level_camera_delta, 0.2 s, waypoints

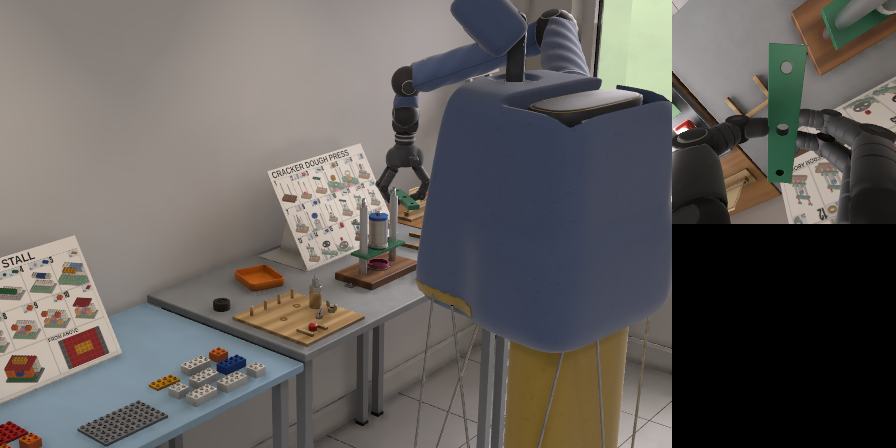R 199 927 2962, 0 100 0, -97 0 -26, 28, tips 0 -27 158, 15 23 159, -15 24 159. Base. Camera 1815, 0 32 95, 100 0 0

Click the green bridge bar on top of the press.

R494468477500468499485t500512494i500490496m500490496
